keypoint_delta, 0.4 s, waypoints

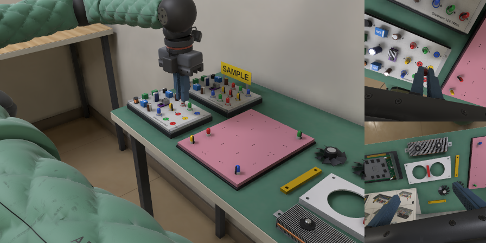R 310 211 420, 0 100 0, -68 0 74, 110. L -19 393 814, 0 100 0, 71 0 -70, 8. Base. Camera 459, -3 50 87, 100 5 0

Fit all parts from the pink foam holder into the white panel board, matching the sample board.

R500501500501500499501500499 L487502502490501505506500498 B500500500
